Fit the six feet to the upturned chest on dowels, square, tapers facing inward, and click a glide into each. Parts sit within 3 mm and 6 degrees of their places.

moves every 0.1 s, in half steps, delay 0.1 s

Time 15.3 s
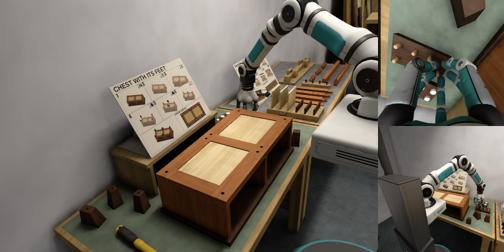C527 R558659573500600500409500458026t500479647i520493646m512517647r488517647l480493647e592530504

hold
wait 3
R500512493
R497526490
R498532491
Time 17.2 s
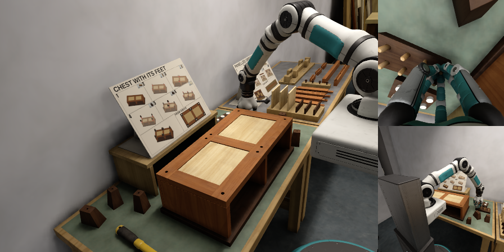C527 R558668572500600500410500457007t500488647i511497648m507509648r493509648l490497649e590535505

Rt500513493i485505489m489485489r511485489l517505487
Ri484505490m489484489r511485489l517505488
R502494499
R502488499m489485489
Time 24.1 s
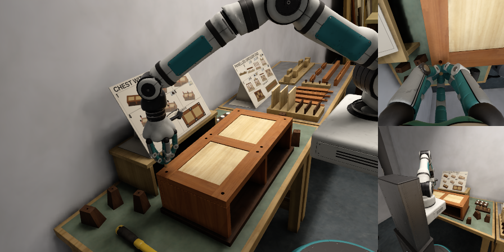C527 R465627436501600499492499400004t500489647i510497647m506508648r494508647l491497647e555516434

R503514500
R504506499
R504506499
R502506499
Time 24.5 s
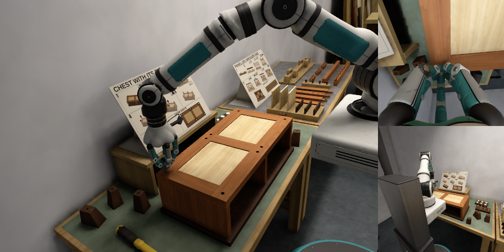C527 R465628436501600499492499400004t500490647i510497647m506508648r494508647l491497647e554517434

R503506500
R503506500
hold
hold
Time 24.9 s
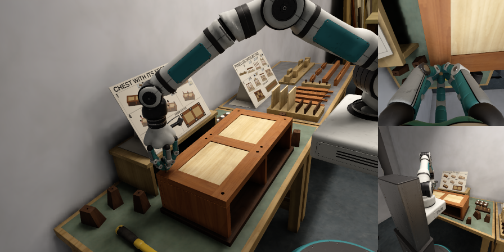C527 R465629435501600499492499400004t500490647i510497647m506508648r494508647l491497647e554517434

hold
R503510500t500518489i476508482m484477480r515480483l525508481
R503518500t500525482i467511471m478470468r521472472l534511470
R503522500t500526481i466511470m478469467r521471471l535511469
R503526500
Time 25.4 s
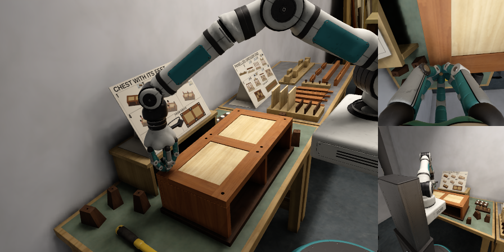C527 R464631435500600499492499400003t500490646i510497646m506507647r495507647l491497646e553518434

R503528500t500525482
R503530500t500526481m478470468r521470468
R503528500
R503528500
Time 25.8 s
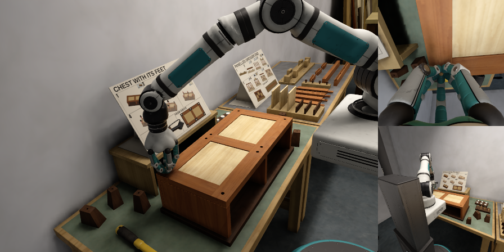C527 R464633435500600499492499400002t500490646i510497646m506507647r495507647l492497646e552519434

hold
R504526502
R504516502
R504504502
R504498502
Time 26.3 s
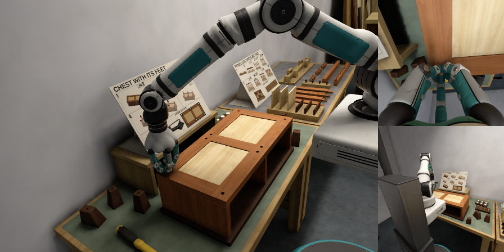C527 R464633435500600499492499400002t500490646i510497646m506507647r495507646l492497646e552519434

R504494502
R503492500
hold
hold
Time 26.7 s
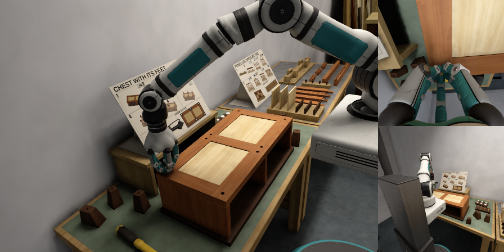C527 R464632435501600499492499400003t500490646i510497646m506507647r495507647l492497647e553519434

Rt500514492i481506488m487483487r512484487l519506487
Rt500500499i499500500m500499500r501500500l501500500
Rt500499500i501500500m500501500r500501500l499500500
Rm500500499r500500499
Rt500500499i500500499m500500499r500500499l500500499
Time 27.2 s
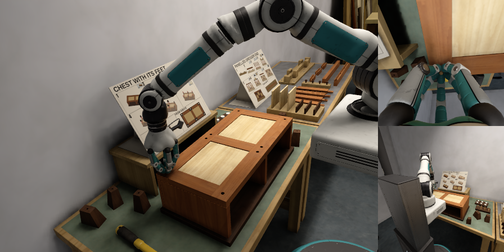C527 R464632435501600499492499400008t500488647i513496647m508510648r494509647l489496647e553518434

Rt500499499i500500499m500500499r500500499l500500499
Rt500496499i504499499m502503499r497503499l496498499
Rt500491500i508497499m505508498r494508499l491497499
Rt500493500
Rt500496500i504498500m503505499r496505500l494499500
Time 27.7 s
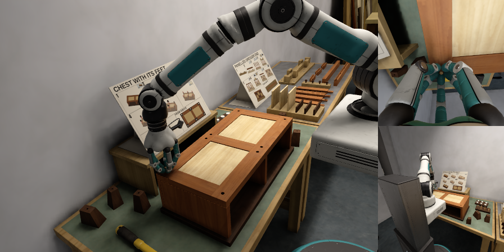C527 R464632435501600499492499400018t500482646i517495646m510513646r491513646l485495646e553518434

Rm501502501l498500501
Rm500500501
R503490500t500499500i501500500m501501500r499501500l499499500
R503478500m500501500
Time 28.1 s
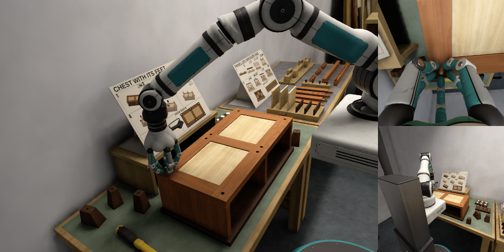C527 R464631435501600499492499400025t500480646i519494646m512517647r488516646l481494647e553518434

R509464508500502500500
R518452521500504500500l499500500
R533452543500506500500
R549460568500510500500
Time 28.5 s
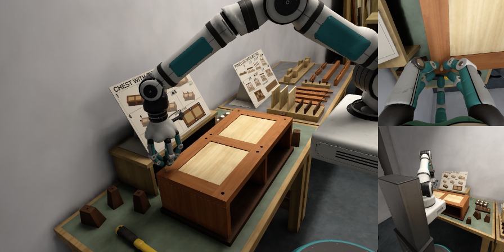C527 R468622440501600499489499401027t500479646i520494646m512518647r487517646l480493646e558512436

R562472589500514500500
R569482598500516500500
R574490602500518500500
R574494602502518499500
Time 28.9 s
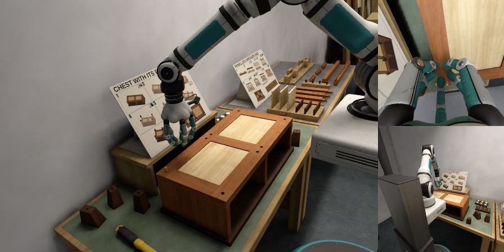C527 R484618464500600498475499403027t500479646i520494646m512518647r487517646l480493646e568503444

R573498600502520499500
R572502601502522499500
R573504603502522499500
R573504603502522499500
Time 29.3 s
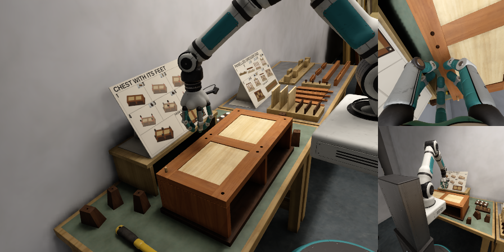C527 R500619487500600499460499408027t500479646i520494646m512518647r487517646l480493646e576499452

R574504602500524500500
R573506600500524500500
R572506601503524500500
R572506601503524500500
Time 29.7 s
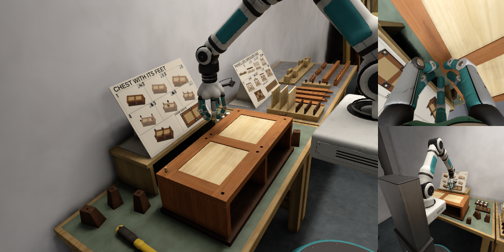C527 R515621509500600499443499418027t500479646i520494646m512518647r487517646l480493646e582498461

R574506602502524499500
R573506603502524499500
R572506601502524499500
R572508601500524500500
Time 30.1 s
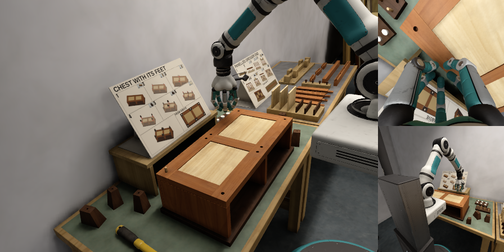C527 R531623532500600499429499429027t500479646i520494646m512518647r487517646l480493646e587500471

R573512600500524500500
R572516601502522499500
R570520600503522500500
R571526597503520500500
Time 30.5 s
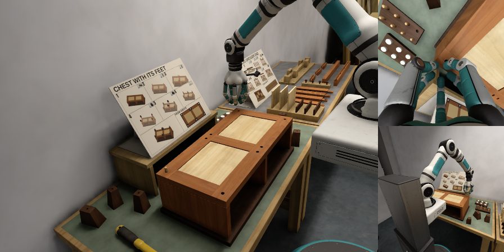C527 R544626552500600499419499441027t500479646i520494646m512518647r487517646l480493646e591505483

R568536594502518499500
R564548592502518499500
R558560584503516500500
R550574570503514500500
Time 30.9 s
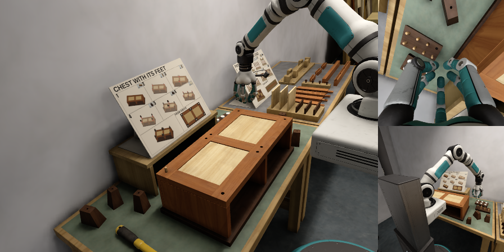C527 R558637572500600500412500452027t500479646i520494646m512518647r487517646l480493646e595517496

R536578548500510500500
R521574527500506500500
R510562513503504500500
R504550502
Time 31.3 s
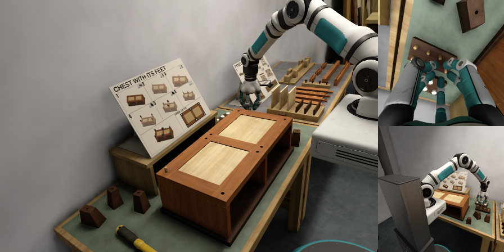C527 R564653580500600499409500457027t500479646i520494646m512518647r487517646l480493646e595529505

R502534499
R499522498
R500512497
hold
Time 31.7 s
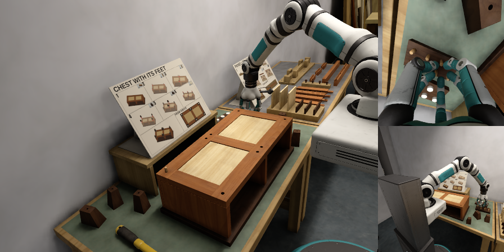C527 R564659580500600500409500458027t500479646i520494646m512518647r487517646l480493646e595533506

hold
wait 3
R499498498
R498498497
hold
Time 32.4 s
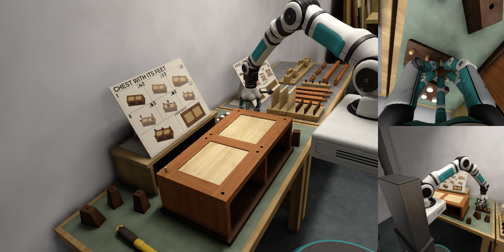C527 R563659580500600500409500458027t500479646i520494646m512518647r487517646l480493646e594533506

hold
R502498499
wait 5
R502512499
R502526499
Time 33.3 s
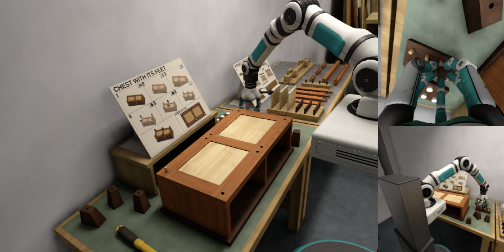C527 R563660580500600500409500458027t500479646i520494646m512518647r487517646l480493646e594534507

R500532497
R500528497t500501500i499500500m499498500r501499500l501500500
R500522497t500504500i496501500m498496500r503497500l504501500
R502514499
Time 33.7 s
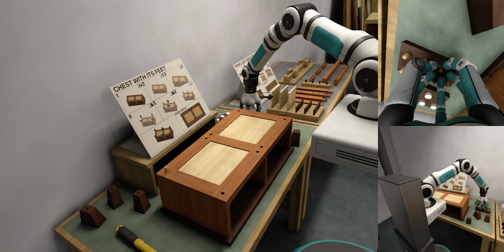C527 R563667580500600500409500458024t500480646i519494646m512516647r488516646l481494646e594538508

R502506499t500504500i496501500m497496500r503497500l504502500
Rt500504500i496501500m497496500r503496500l505502500
Rt500504500i496501500m497496500
Rt500504500i496502500m497495500r503496500l505501500
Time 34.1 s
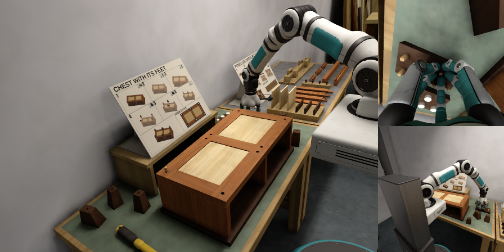C527 R564668580500600500409500458014t500485646i515495646m509512647r491513647l486495647e594539509

Rt500504500i496502500m497495500r503496500l505502500
Rt500504500i495502500m497495500r503496500l505502500
Rt500504500i495502500m496495500r503495500l506502500
Rt500499500i494502500m499499499r503495500l501500499
